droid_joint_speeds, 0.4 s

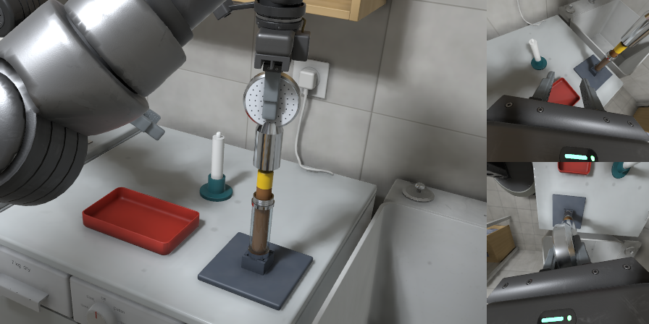R joints -35 141 34 107 -65 34 -133, 486 -388 301, 0 0 -100, 99 13 0, 24. L joints 98 2 -101 99 -37 -23 -59, 534 -178 216, 39 -66 -64, -86 -51 0, 50. Torso joints 770. Base. Camera -280 -548 608, 86 22 -46, 28 -96 6

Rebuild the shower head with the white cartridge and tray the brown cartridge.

[0.01, 0.00, 0.00, 0.00, -0.01, 0.01, -0.01, 0.87, 0.00, 0.00, 0.00, 0.00, 0.00, 0.00, 0.00, 0.55, 0.000, 0.000, 0.000, 0.000]
